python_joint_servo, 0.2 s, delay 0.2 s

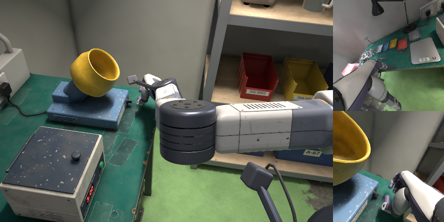R joints 91 11 116 100 159 19 135, 338 -756 56, 30 -40 -87, -43 -87 26, 10, tips 17 29 107, 18 65 108, 6 43 75, -10 40 66, -21 39 59. L joints 105 13 -84 105 69 -96 90, 499 -53 261, 0 0 -100, -100 0 0, 96, tips 15 12 123, 21 -106 124, 4 -106 125, -13 -107 122, -28 -104 102. Torso joints 514. Base. Camera 583 -16 672, -33 -68 -66, -92 38 6
right.servo_j([1.593, 0.196, 2.024, 1.746, 2.780, 0.330, 2.351])
right.gripper.move(0.010)
right.move_thumb(0.017, 0.029, 0.107)
right.move_index(0.018, 0.065, 0.108)
right.move_middle(0.006, 0.043, 0.075)
right.move_ring(-0.010, 0.040, 0.066)
right.move_little(-0.021, 0.039, 0.059)
left.servo_j([1.825, 0.223, -1.462, 1.829, 1.204, -1.682, 1.565])
left.gripper.move(0.096)
left.move_thumb(0.015, 0.012, 0.123)
left.move_index(0.021, -0.106, 0.124)
left.move_middle(0.004, -0.106, 0.125)
left.move_ring(-0.013, -0.107, 0.122)
left.move_little(-0.028, -0.104, 0.102)
torso.move(0.514)
base.move(0.000, 0.000, 0.000)

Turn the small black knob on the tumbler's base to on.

right.servo_j([1.506, 0.226, 2.066, 1.554, 2.695, 0.168, 2.558])
right.gripper.move(0.011)
right.move_ring(-0.010, 0.040, 0.065)
left.servo_j([1.827, 0.224, -1.461, 1.829, 1.207, -1.682, 1.564])
torso.move(0.512)
